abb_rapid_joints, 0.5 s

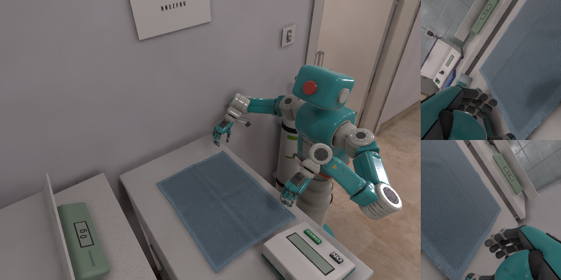R joints 70 65 -32 126 63 -94 46, 367 -205 909, 10 0 -99, 99 0 10, 34, tips 10 9 82, 14 52 83, 3 53 83, -8 53 80, -18 54 72. L joints 83 52 -47 129 59 -102 59, 368 141 910, 10 0 -99, -99 1 -10, 34, tips 10 -9 82, 14 -53 83, 3 -53 83, -8 -53 80, -18 -55 73. Torso joints 213. Camera 821 489 1573, -39 -68 -62, -83 55 -8
T_ROB_R: MoveAbsJ [70.3,65.1,-32.3,126.2,63.5,-94.3,46.1], vmax, fine, tool0;
T_ROB_R: g_MoveTo 33.9;
T_ROB_R: Set_thumb [10.2,8.9,82.5];
T_ROB_R: Set_index [13.7,52.4,82.7];
T_ROB_R: Set_middle [2.8,53.0,82.6];
T_ROB_R: Set_ring [-8.3,52.9,80.2];
T_ROB_R: Set_little [-18.4,54.5,72.5];
T_ROB_L: MoveAbsJ [82.7,52.4,-46.8,128.7,58.9,-102.0,59.3], vmax, fine, tool0;
T_ROB_L: g_MoveTo 33.9;
T_ROB_L: Set_thumb [9.9,-9.0,82.1];
T_ROB_L: Set_index [14.2,-52.8,82.9];
T_ROB_L: Set_middle [2.8,-52.7,82.7];
T_ROB_L: Set_ring [-8.1,-52.9,80.4];
T_ROB_L: Set_little [-18.0,-54.5,72.5];
Set_torso [213.2];

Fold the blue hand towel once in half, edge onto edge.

T_ROB_R: MoveAbsJ [67.9,65.2,-33.4,128.0,60.6,-93.7,49.4], vmax, fine, tool0;
T_ROB_R: Set_thumb [10.6,9.7,82.7];
T_ROB_R: Set_index [13.7,52.5,82.7];
T_ROB_R: Set_middle [2.9,52.5,82.6];
T_ROB_R: Set_ring [-8.3,53.0,80.2];
T_ROB_R: Set_little [-18.3,54.5,72.5];
T_ROB_L: MoveAbsJ [80.0,53.4,-47.6,129.5,56.8,-99.8,59.5], vmax, fine, tool0;
T_ROB_L: g_MoveTo 33.4;
T_ROB_L: Set_thumb [10.1,-9.6,82.7];
T_ROB_L: Set_index [14.2,-52.9,82.9];
T_ROB_L: Set_middle [2.9,-52.8,82.6];
T_ROB_L: Set_ring [-8.1,-53.0,80.4];
T_ROB_L: Set_little [-17.9,-54.5,72.5];
